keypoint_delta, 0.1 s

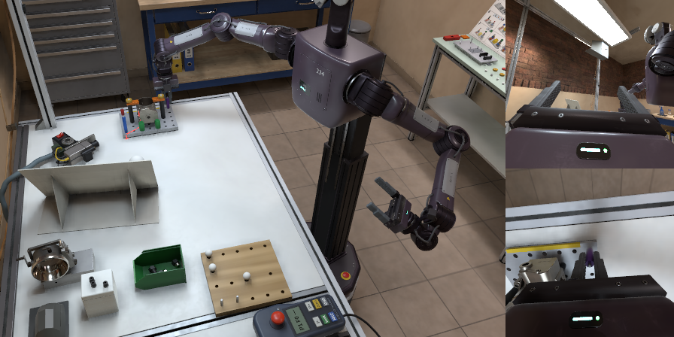R -360 1216 1883, 0 100 0, 95 0 30, 14. L 397 963 1017, -76 -57 31, 37 0 93, 110. Base. Camera 1282, 2 65 76, 100 -3 0

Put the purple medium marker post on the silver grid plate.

R500504499507501503493501499 L500500500 B500500500
